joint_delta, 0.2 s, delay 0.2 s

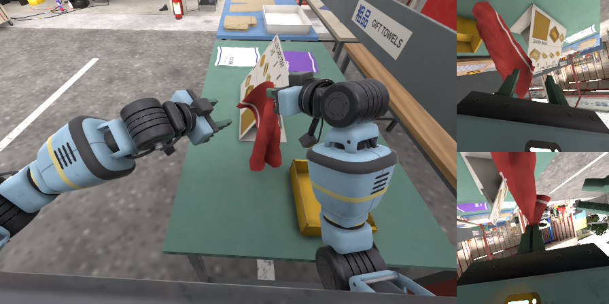R joints 51 -5 -10 116 18 -85 173, 585 -83 1121, 79 45 -42, -49 87 0, 3. L joints 71 34 -58 117 -151 58 10, 559 46 1075, 74 -52 -43, 67 59 45, 54. Torso joints 477. Base. Camera 142 4 1396, 66 3 -75, 5 -100 0

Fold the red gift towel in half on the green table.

R501500500500500500500502 L500501500501501500500500 B500500500
